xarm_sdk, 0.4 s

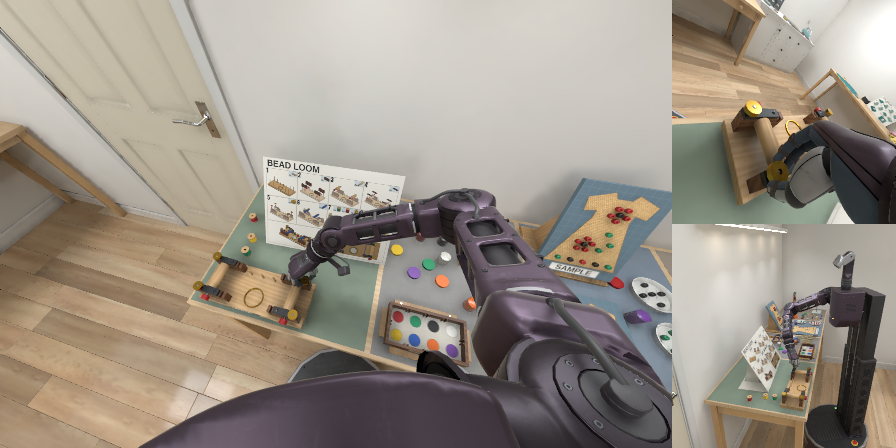R 366 43 89, 0 0 -100, -21 98 0, 18, tips 12 23 104, 20 54 105, 5 53 106, -9 36 47, -18 35 43. Base. Head -8 55. Camera 122 -12 698, 57 -8 -82, -14 -99 0
arm.set_servo_cartesian([366.1, 42.8, 89.1, -179.9, 0.2, -167.9])
arm.set_gripper_position(192)
arm.move_thumb(11.6, 22.6, 104.0)
arm.move_index(20.2, 53.6, 105.4)
arm.move_middle(5.0, 53.4, 105.5)
arm.move_ring(-8.7, 35.9, 47.2)
arm.move_little(-18.2, 34.6, 43.1)
base.move(0.0, 0.0, 0.0)
head.move(-8.1, 55.0)

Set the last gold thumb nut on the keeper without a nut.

arm.set_servo_cartesian([365.1, 43.5, 88.9, -180.2, -0.1, -209.8])
arm.set_gripper_position(36)
arm.move_thumb(14.6, 36.6, 100.0)
arm.move_index(18.8, 45.7, 103.2)
arm.move_middle(5.4, 46.3, 102.5)
arm.move_ring(-9.0, 35.3, 46.6)
arm.move_little(-17.6, 33.8, 43.7)
base.move(0.1, -0.1, 0.0)
head.move(-8.2, 54.9)
